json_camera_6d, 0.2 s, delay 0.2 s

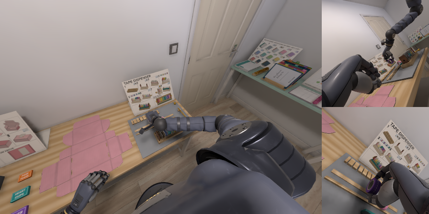R -76 104 769, -6 46 88, -47 -80 38, 24, tips 15 19 124, 15 73 125, 6 44 67, -9 40 59, -21 40 54. L -272 349 528, 35 -12 93, -28 93 23, 5, tips 15 -37 125, 21 -57 125, 4 -57 126, -13 -58 122, -28 -59 109. Base. Head -34 49. Camera 759, 0 -66 -75
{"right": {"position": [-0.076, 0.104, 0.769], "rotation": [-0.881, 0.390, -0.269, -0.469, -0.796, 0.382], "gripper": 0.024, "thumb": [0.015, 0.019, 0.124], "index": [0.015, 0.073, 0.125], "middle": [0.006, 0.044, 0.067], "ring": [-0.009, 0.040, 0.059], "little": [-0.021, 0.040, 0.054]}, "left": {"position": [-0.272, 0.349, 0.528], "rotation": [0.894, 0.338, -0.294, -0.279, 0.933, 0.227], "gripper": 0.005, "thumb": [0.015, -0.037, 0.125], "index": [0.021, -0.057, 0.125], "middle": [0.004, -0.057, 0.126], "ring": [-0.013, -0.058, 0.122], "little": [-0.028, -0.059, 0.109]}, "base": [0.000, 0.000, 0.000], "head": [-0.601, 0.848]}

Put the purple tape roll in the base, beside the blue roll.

{"right": {"position": [-0.012, 0.127, 0.723], "rotation": [-0.868, 0.473, -0.153, -0.494, -0.785, 0.374], "gripper": 0.010, "thumb": [0.016, 0.030, 0.122], "index": [0.016, 0.062, 0.123], "middle": [0.006, 0.044, 0.064], "ring": [-0.010, 0.042, 0.057], "little": [-0.021, 0.041, 0.051]}, "left": {"position": [-0.272, 0.349, 0.527], "rotation": [0.894, 0.339, -0.294, -0.279, 0.933, 0.227], "gripper": 0.005, "thumb": [0.015, -0.037, 0.125], "index": [0.021, -0.057, 0.125], "middle": [0.004, -0.056, 0.125], "ring": [-0.012, -0.058, 0.122], "little": [-0.028, -0.059, 0.109]}, "base": [0.000, 0.000, 0.000], "head": [-0.599, 0.848]}
